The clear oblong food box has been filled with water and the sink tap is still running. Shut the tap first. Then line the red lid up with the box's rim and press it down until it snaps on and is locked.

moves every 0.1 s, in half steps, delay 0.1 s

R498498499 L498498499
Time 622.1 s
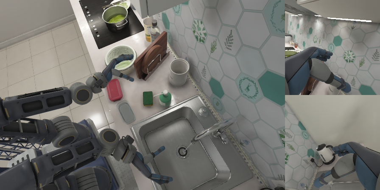C563 R500656258593531521518512402081t513490603i518589604m503590605r489590602e395598234 L471636345594534509502519402081t513510603i518411604m503411605r489410602e359600280

R498494499 L498496499
R498486499e500488500 L498486499e500488500
R499474498e502474501 L499474498e500474500
R499462498e502462501 L497462497e500462500
R498454499e498458499 L496454499e499458498
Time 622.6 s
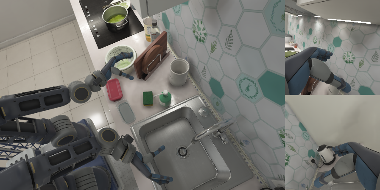C563 R500649258593531521518512402081t513490603i518589604m503590605r489590602e395594233 L471629345594534509502519402081t513510603i518411604m503411605r489410602e359595280

R498444499e493458496 L498442499e498458493
R498448499e495460496 L498446499e499458496
R497456497e498458499 L499454498e500458500
R496458499e500458500 L499458498e499456502
R498456499e500458500 L499458498e500458500
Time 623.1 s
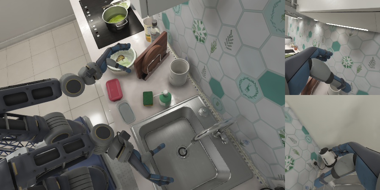C563 R500638258593531521518512402081t513490603i518589604m503590605r489590602e394582233 L471618345594534509502519402081t513510603i518411604m503411605r489410602e359584279

R498458499e502458501 L498460499e500458500
R499460498e502458501 L498458499e500458500
R499458498e500458500 L498456499e500458500
R498458499e500458500 L499456498e500458500
R498456499e500458500 L497456497e500458500
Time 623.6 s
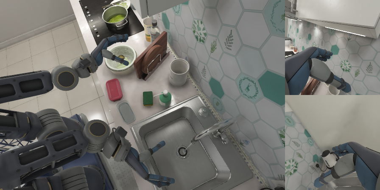C563 R500627258593531521518512402081t513490603i518589604m503590605r489590602e394571233 L471607345594534509502519402081t513510603i518411604m503411605r489410602e359573279

R498456499e500458500 L497456497e500458500
R499458498e500458500 L498458499e499458502
R499458498e500458500 L498458499e501458502
R498460499e502458501 L498460499e501458502
R496466499e505458504 L497466497e501458504
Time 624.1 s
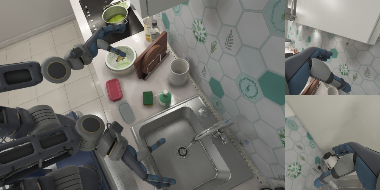C563 R500616258593531521518512402081t513490603i518589604m503590605r489590602e395560233 L471596345594534509502519402081t513510603i518411604m503411605r489410602e359561280

R496478499e507466504 L498478499e502466507
L498490499
hold
hold
hold
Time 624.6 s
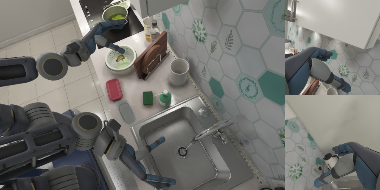C563 R500613258593531521518512402081t513490603i518589604m503590605r489590602e395556233 L471593345594534509502519402081t513510603i518411604m503411605r489410602e359557280

hold
R511504499498496499500t500506501i500494501m500493500r500493500
R527514499494494498500t500512501i500488501m500488500r500488500
R552528500488488497500t500513501i500487501m500488500r500488500
R572540501484482498500t500512500i500489500m500488500r500488500
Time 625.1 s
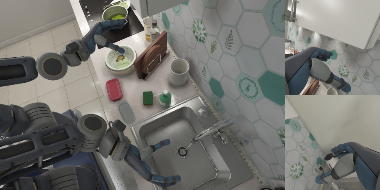C563 R508618258592531525524506403062t513502605i518576606m503577605r490577602e402555237 L471593345594534509502519402081t513510603i518411604m503411605r489410602e359557280

R585548501482478497500t500511500i500489500m500488500r500488500
R589552502480476497500t500512500i500490500m500488500r500488500
R591556502479476494500t500512500i500489500m500488500r500488500
R591556502477474494500t500510500i500488500m500488500r500488500
R590558504476474495500t500510500i500487500m500488500r500488500
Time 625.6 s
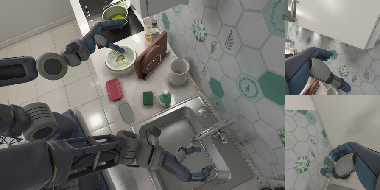C563 R530631259587534537543488410030t513517605i518560606m503560605r490560602e433557245 L471593345594534509502519402081t513510603i518411604m503411605r489410602e359557280

R588558506476472495500t500510500i500487500m500488500r500488500
R583560507476472495500t500511500i500493500m500494500r500494500
R580560504474472495500t500504499i500495499m500495499r500496500
R575560506474470495500t500503499m500499499
R571558507475470493500t500505498i500496498m500497499
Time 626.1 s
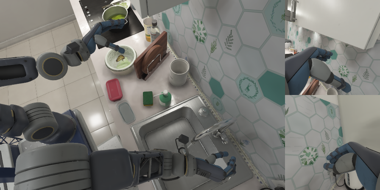C563 R552648262577541550563468429007t513528604i518548605m503549605r489549603e462569247 L471593345594534509502519402081t513510603i518411604m503411605r489410602e359557280

R564558508475472493500t500502500i500499500m500499500
R560558506474472495500t501506498i500496499m500498500
R554558509476472495500t502515494i499491497m500496498
R549558510476472495500t500501500i500499500m500499500
R542556512474472495500t501506498i500497498m500498499
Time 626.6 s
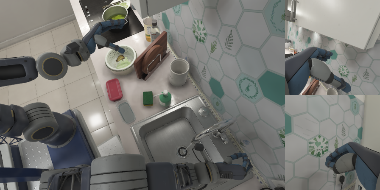C563 R570667265563551559577450460000t513535602i517544604m503546604r489549603e481585245 L471593345594534509502519402081t513510603i518411604m503411605r489410602e359557280

R539556511474472495500t500495502i500502500m500502501
R533556509474472495500t500495502i500504501m500502501
R528556510474472495500
R522556512476472495500i500502501
R517554515476472495500
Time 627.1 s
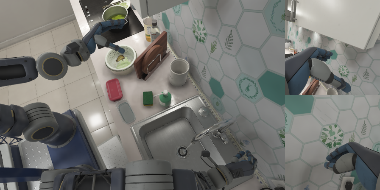C563 R577683268550562560581441493004t513531604i518548605m503547605r489549603e491600244 L471593345594534509502519402081t513510603i518411604m503411605r489410602e359557280

R511554513474472495500
R506554516474472495500
R500554516476472495500
R494552515476472495500
R489552516474472495500
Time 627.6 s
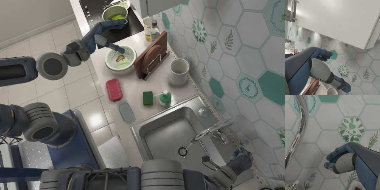C563 R578697272539572557576440525004t513531604i518548605m503547605r489549603e497612245 L471593345594534509502519402081t513510603i518411604m503411605r489410602e359557280

R485552517474472495500
R478552519474472495500
R472552519474472495500
R467552520476472495500
R464552519476472495500
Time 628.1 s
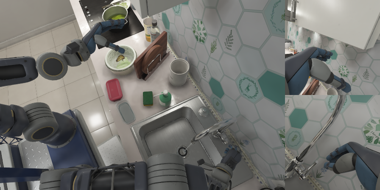C563 R571713277528584546561447559004t513531604i518548605m503547605r489549603e499621249 L471593345594534509502519402081t513510603i518411604m503411605r489410602e359557280

R460548518476474495500
R460544516478476496500
R470532512484482498500
R479520509490488497500
R488508505494494498500
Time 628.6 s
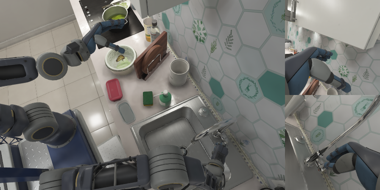C563 R564722280524589538548455575004t513531604i518548605m503547605r489549603e500625254 L471593345594534509502519402081t513510603i518411604m503411605r489410602e359557280

hold
hold
hold
hold
hold
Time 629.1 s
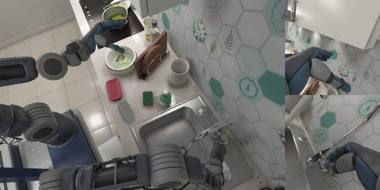C563 R563723280523590537548456576004t513531604i518548605m503547605r489549603e499625255 L471593345594534509502519402081t513510603i518411604m503411605r489410602e359557280

R499494498
hold
R496496499
hold
hold
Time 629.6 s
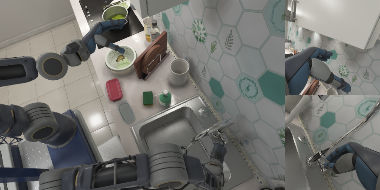C563 R563722280523590537548456576004t513531604i518548605m503547605r489549603e499625255 L471593345594534509502519402081t513510603i518411604m503411605r489410602e359557280

R510498503
R521500508
R528500510
R532498513
R530498512
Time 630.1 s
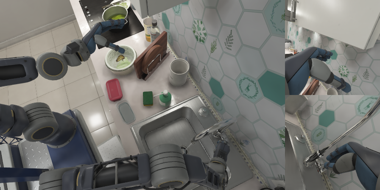C563 R569723282523590537548456576004t513531604i518548605m503547605r490545601e500628255 L471593345594534509502519402081t513510603i518411604m503411605r489410602e359557280

R527498516
R523500513m500502501
R522502512r500505501
R523500513r500506501
R521500514m499503501
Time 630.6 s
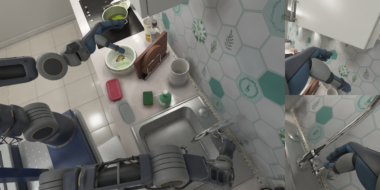C563 R576722285524590537548456576004t513531604i518548605m504547605r490546601e501632255 L471593345594534509502519402081t513510603i518411604m503411605r489410602e359557280

R519500514r499506502
R515500513
R512500510r499507502
R512500510r499509503
Rm498507502r499510503
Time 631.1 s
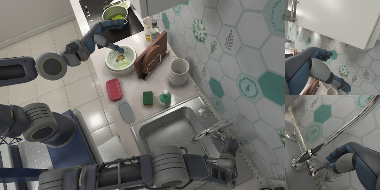C563 R578722286525589538547455576003t513531604i518548605m504544604r490544601e501634255 L470593345594534509502519402081t513510603i518411604m503411605r489410602e359557280

Rm498508503r499511503
R507500506m498509503r499512503 L498502501
R499500502499500504500m498510503r499513503 L495510509501502502500
R488500492m497510503 L492524521503506505500
R465496478r500511503e498476501 L485544537506512508500
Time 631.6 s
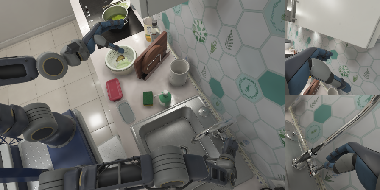C563 R577723285525589538548455575006t513531604i518548605m503550606r489551603e501633254 L470596348593536507500520402081t513510603i518411604m503411605r489410602e359557283

R445490460e494460500 L479562552509516511500
R435480442m501497499r501496499e491446487 L473576559511518513500
R438472433m502494499r500492498 L471580558511520513500
R441466428498500501500r500492498 L471584558513520514500
R444462424m501497499 L469588558512520516500
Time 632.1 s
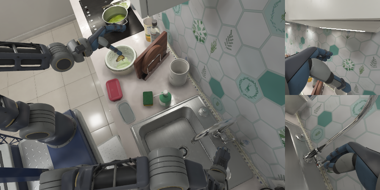C563 R560717268524590536548457576005t513530604i518548605m503549606r489550603e499620250 L463618364588547495479529407081t513510603i518411604m503411605r489410602e368555299

R447462429 L466590555512520516500
R452468435 L465592550512522516500
R465476453499500502500 L464594546512522516500
R478482469 L463596542512522516500e629540582
R487490486 L461598537512522516500e609554593
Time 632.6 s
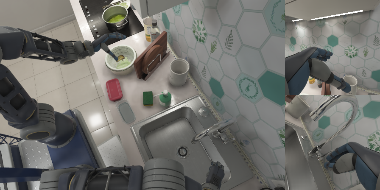C563 R551710255523590536549457576005t513530604i518548605m504548605r489549602e497611244 L454644376578561485457534417081t513510603i518411604m503411605r489410602e402559314

L459596534512522516500e593564599
L460598530512522516500e578572599
R499498498 L460598526512520516500e562576596
L459598522510520515500e548580590
L458598517510522515500e537582585
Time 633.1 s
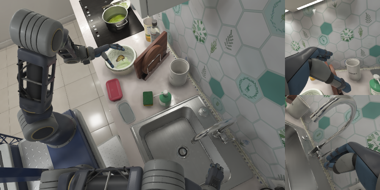C563 R551710255523591536549458576005t513530604i518548605m504548605r489549602e497611243 L445668383566572478438535429081t513510603i518411604m503411605r489410602e421578339

L457600513512522516500e528586578
L456600509512520516500e522586570
R498498499 L457598505512520516500e518586563
L456598502513520514500e512588560
L453598497513520514500e508588554
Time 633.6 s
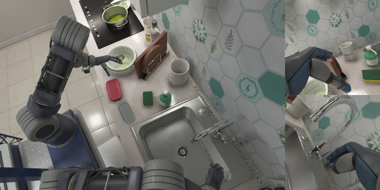C563 R551710255523591536549458576005t513530604i518548605m504548605r489549602e496611243 L432698385549584475420531448081t513510603i518411604m503411605r489410602e426601358

L452598495510520515500e506588547
L453598491510520515500e503588540
L454598487510520515500e501588534
L457592484511518513500e503584526
L459584484511516513500
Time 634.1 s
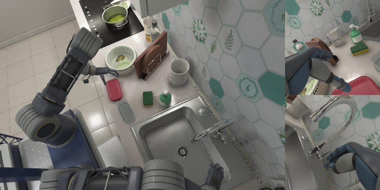C563 R551710255523591536549458576005t513530604i518548605m504548605r489549602e496611243 L420722383534591476410525465081t513510603i518411604m503411605r489410602e427625369

L466564488507512510500
L477542492505508505500
L489520495503504503500
L495506496
hold
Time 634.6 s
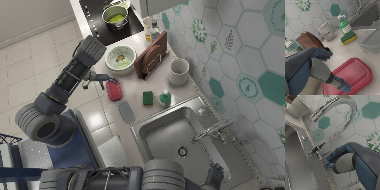C563 R551710255523591536549458576005t513530604i518548605m504548605r489549602e497611243 L415733381528594478406521472081t513510603i518411604m503411605r489410602e426634371

hold
hold
hold
hold
L498496499
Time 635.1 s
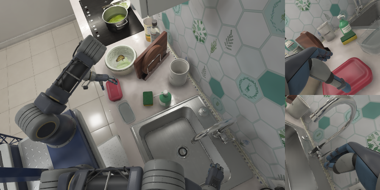C563 R551710255523591536549458576005t513530604i518548605m504548605r489549602e497611243 L415733381528594478406521472081t513510603i518411604m503411605r489410602e426634371

hold
hold
hold
Lt500501500i500499500
Lt500505498i500494497m500497498r500499499
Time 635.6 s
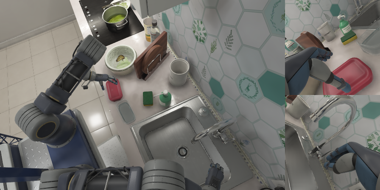C563 R551710255523591536549458576005t513530604i518548605m504548605r489549602e497611243 L415732381528594478406521472081t513510603i518411604m503411605r489410602e426634371

Lt498512494i500490495m500489495r500493497
Lt499517490i500483490m500486492r500488493
Lt500515488i500483488m500486490r500486491
Lt501510491m500492493r500487490
Lt501504495i500493493m500492494r500491493
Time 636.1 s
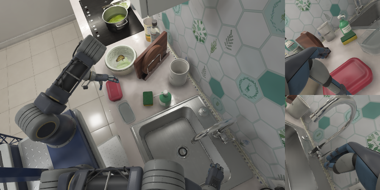C563 R551710255523591536549458576005t513530604i518548605m504548605r489549602e497611243 L415732381528594478406521472081t512530591i518393594m503394595r489395593e426634371

Lm500495496r500494495
hold
L498504499499500502500t500496504i500505503m500504503r500504503
L499512502499500504500t500496503m500503502
L503528503497500510500t500499501i500504503m500503503r500504503
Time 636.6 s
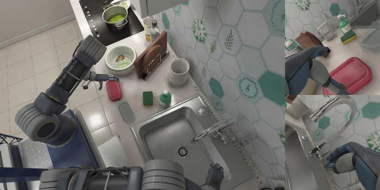C563 R551710255523591536549458576005t513530604i518548605m504548605r489549602e497611243 L415734381526594477406519472081t513528592i518394593m503392593r489393591e427634371

L507546506496500515500t500498501i500502501m500501500e522532487
L508556508495500517500t500489507i500507504m500505502
L504554507496500513500t500499501i500500501m500501500
L501546504497500510500t500494504i500504503m500503502
L499540502t500505497i500497498m500499500
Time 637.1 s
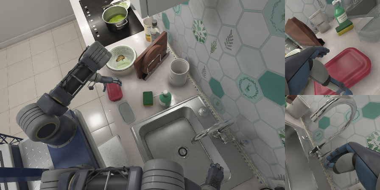C563 R551710255523591536549458576005t513530604i518548605m504548605r489549602e496611243 L416748383514595474404506471081t513522596i518398596m503396595r489394592e430643369

L500532500t500504498m500499500
L498524499
L499518498
hold
hold
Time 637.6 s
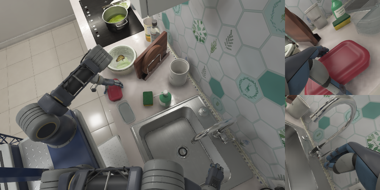C563 R551710255523591536549458576005t513530604i518548605m504548605r489549602e496611243 L417753383514595474404506471081t513527594i518395594m503395595r489394592e429648370

hold
Lt500495503i500504503m500504503r500505504
hold
Li500504504m500505504r500505504
Li500504503m500505503r500506504
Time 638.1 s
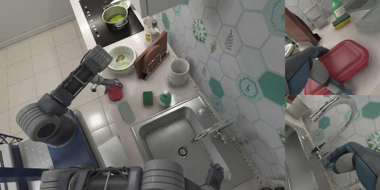C563 R551710255523591536549458576005t513530604i518548605m504548605r489549602e496611243 L417753383514596474404506471081t513523596i518399597m503399599r489399596e429648370

Lt500503498i500506504m500505504r500501500
Li500501500m500505503
Lm500505503
Lm500505503
Lt500498501i500502501m500501500
